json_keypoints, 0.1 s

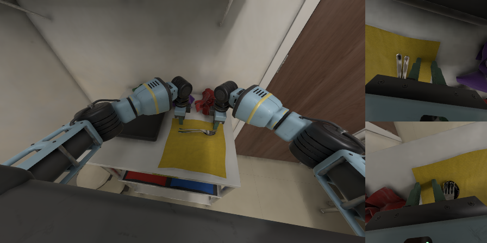R 602 -100 17, 0 0 -100, -100 1 0, 29. L 605 80 18, 1 0 -100, 100 -1 1, 26. Base. Head 8 50. Camera 177 11 517, 64 9 -76, 15 -99 0
{"right": {"points": [601.7, -99.9, 136.7, 626.8, -100.3, 16.8, 577.6, -99.7, 16.6]}, "left": {"points": [604.3, 80.1, 138.3, 628.4, 80.3, 18.5, 582.0, 80.6, 18.2]}, "base": [0.0, 0.0, 0.000], "head": [0.146, 0.867]}

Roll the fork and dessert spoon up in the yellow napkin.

{"right": {"points": [601.7, -99.9, 134.2, 626.8, -100.3, 14.3, 577.6, -99.7, 14.1]}, "left": {"points": [604.4, 79.6, 135.7, 628.5, 79.9, 15.9, 582.1, 80.2, 15.5]}, "base": [0.0, -0.1, 0.000]}
